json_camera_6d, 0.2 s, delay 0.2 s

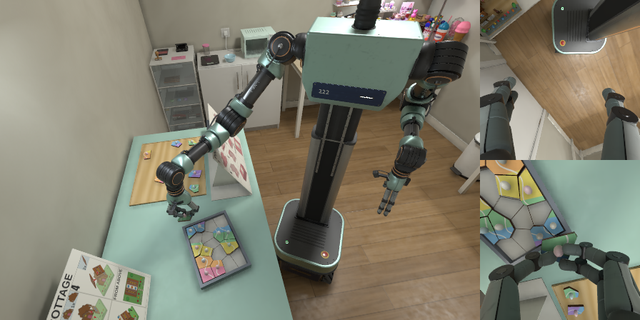R -218 217 990, 5 72 69, -99 -2 10, 5, tips 0 -14 130, 12 11 131, -12 5 129. L 590 154 1018, 3 71 70, 43 -64 63, 126, tips 0 75 145, 12 -74 147, -12 -74 147. Base. Camera 930, -5 -72 -69
{"right": {"position": [-0.218, 0.217, 0.990], "rotation": [-0.091, 0.690, -0.718, -0.994, -0.023, 0.103], "gripper": 0.005, "thumb": [0.000, -0.014, 0.130], "index": [0.012, 0.011, 0.131], "middle": [-0.012, 0.005, 0.129]}, "left": {"position": [0.590, 0.154, 1.018], "rotation": [-0.901, -0.288, 0.324, 0.433, -0.642, 0.633], "gripper": 0.126, "thumb": [0.000, 0.075, 0.145], "index": [0.012, -0.074, 0.147], "middle": [-0.012, -0.074, 0.147]}, "base": [0.000, 0.000, 0.000]}

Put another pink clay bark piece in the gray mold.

{"right": {"position": [-0.151, 0.272, 0.982], "rotation": [0.340, 0.634, -0.695, -0.939, 0.271, -0.212], "gripper": 0.000, "thumb": [0.000, -0.010, 0.128], "index": [0.012, 0.007, 0.129], "middle": [-0.012, 0.005, 0.129]}, "left": {"position": [0.590, 0.154, 1.018], "rotation": [-0.901, -0.288, 0.324, 0.433, -0.641, 0.633], "gripper": 0.126, "thumb": [0.000, 0.075, 0.145], "index": [0.012, -0.074, 0.147], "middle": [-0.012, -0.074, 0.147]}, "base": [0.000, 0.000, 0.000]}
